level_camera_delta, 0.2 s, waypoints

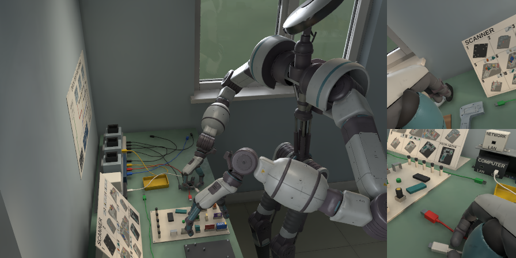R 16 1192 1502, 20 91 -36, -92 4 -39, 0, tips 24 43 132, 27 72 134, 9 55 91. L 55 859 911, 0 100 0, 89 0 46, 119, tips 21 14 152, 30 -130 154, 6 -130 154. Base. Camera 1911, 0 49 87, 100 -1 0

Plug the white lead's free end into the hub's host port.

R500501500500500500503t500499501i500503501m499500501 L500500500t500500500m500500500 B500500500
